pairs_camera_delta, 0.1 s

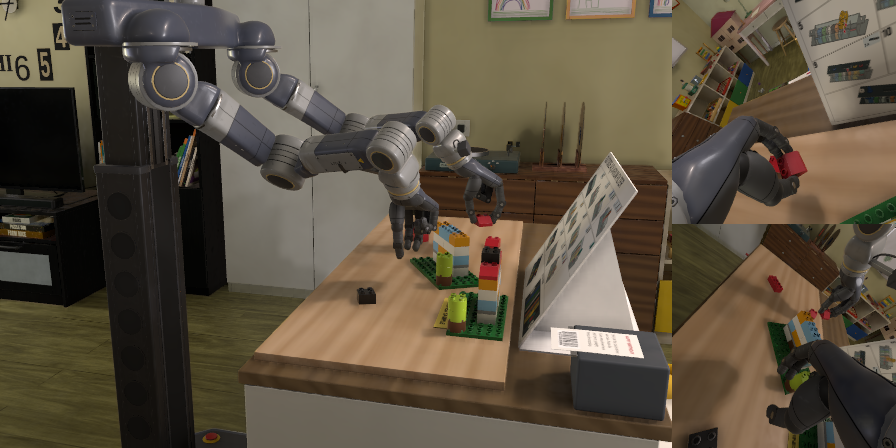R 134 45 1281, 0 97 25, 47 -22 85, 43, tips 15 17 124, 23 75 125, 6 75 125, -10 40 66, -21 39 59. L 331 -15 1504, 1 97 25, -98 5 -17, 27, tips 15 -24 124, 24 -66 125, 6 -66 125, -10 -42 57, -22 -41 52. Base. Camera 456, -1 -97 -24

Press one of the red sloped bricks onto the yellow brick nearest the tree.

R: position x=-21 y=+13 z=-13 rotation rx=-0.2 ry=-9.0 rz=-2.2 thumb thumb_x=+0 thumb_y=-1 thumb_z=+0 index index_x=+0 index_y=+0 index_z=+0 middle middle_x=+0 middle_y=+0 middle_z=+0 ring ring_x=+0 ring_y=+0 ring_z=+0 little little_x=+0 little_y=+0 little_z=+0 | L: position x=-23 y=-4 z=-46 rotation rx=+0.0 ry=+0.0 rz=+0.2 grip=-15 thumb thumb_x=+1 thumb_y=-14 thumb_z=-3 index index_x=-1 index_y=+8 index_z=-2 middle middle_x=-1 middle_y=+7 middle_z=-2 ring ring_x=-1 ring_y=+0 ring_z=+0 little little_x=+1 little_y=+1 little_z=+0 | base forward=+0 left=+0 turn_left=+0.0
